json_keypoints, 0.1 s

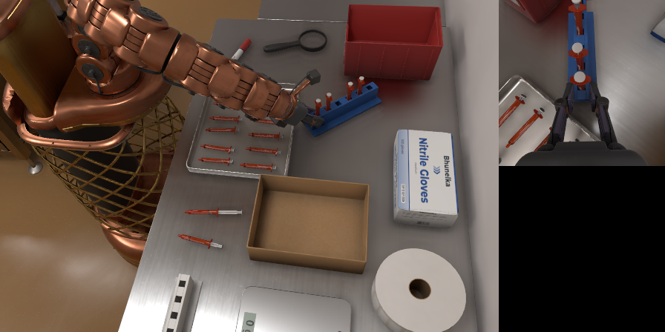R 641 -129 42, 49 42 -77, 64 -77 -1, 24. Camera 690 -856 932, -17 53 -83, 98 17 -9
{"arm": {"points": [582.0, -178.5, 133.8, 627.0, -111.8, 42.0, 654.9, -145.5, 41.7]}}

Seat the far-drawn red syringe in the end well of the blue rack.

{"arm": {"points": [586.2, -195.0, 133.9, 627.6, -127.5, 41.8, 654.2, -154.4, 41.8]}}
